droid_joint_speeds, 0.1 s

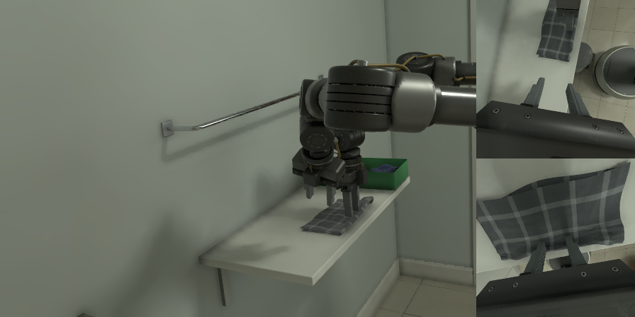R joints 98 -9 -112 65 -72 17 165, 566 22 844, 0 0 -100, 0 -100 0, 39. L joints 110 50 -109 110 -53 10 62, 552 237 955, 23 -42 -88, -97 0 -26, 43. Torso joints 664. Base. Camera 41 1253 1339, 57 -79 -23, -82 -56 -12

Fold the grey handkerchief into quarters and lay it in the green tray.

[0.08, -0.08, -0.02, -0.24, -0.06, 0.17, -0.15, 0.56, 0.00, 0.00, 0.00, 0.00, 0.00, 0.00, 0.00, 0.61, 0.000, 0.000, 0.000, 0.00]
